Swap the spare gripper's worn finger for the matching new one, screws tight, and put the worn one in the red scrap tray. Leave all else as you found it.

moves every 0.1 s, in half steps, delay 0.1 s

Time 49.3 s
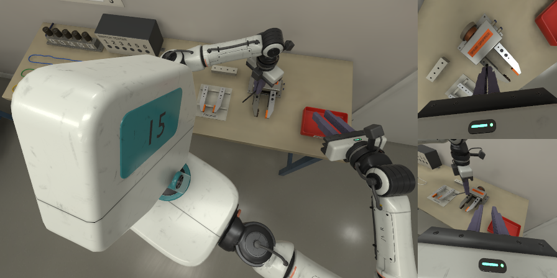C573 R580651315487557581599500515026e587635189 L541689360500600500571500429005e467635354

L508502496501390498500
L509502499501390498500
L508502500498392499500
L508502502498392499500
Re500502500 L508502502500390500500e506496494
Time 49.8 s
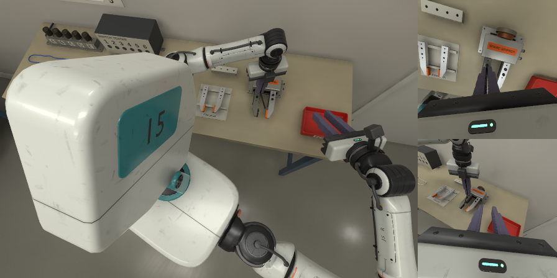C573 R580651315487557581599500515026e587634189 L543689359500600500596500526005e469635352

L507502504500390500500
L506502506500390500500
L504502508500390500500
L502502507500392500500
Re500502500 L500502506500392500500e500500500
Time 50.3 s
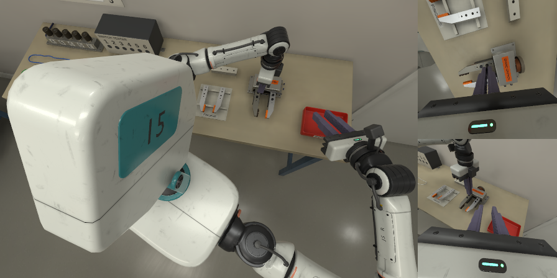C573 R580651315487557581599500515026e587634189 L545689361500600500524500597005e471635350

L500502508500390500500
L498502508500390500500
L496502505500390500500
L494502505498390499500
L494502505498392499500e491502508
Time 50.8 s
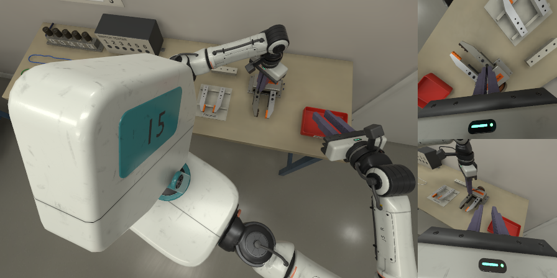C573 R580651315487557581599500515026e587634189 L544689363500600500420500560005e471637351

L493502502500392500500
L494502500500390500500
L492502500500390500500
L492502498498390499500
L493502496498392499500e489510507
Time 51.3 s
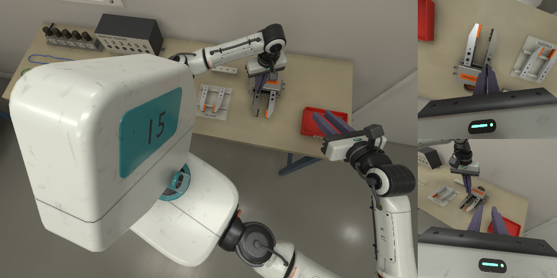C573 R580651315487557581599500515026e587634189 L542689363500600500405500470005e470638352

L494502494500392500500e492506506
L496502492500390500500
L498502493500398500500
L499502496498438499500
L501502498500480500500
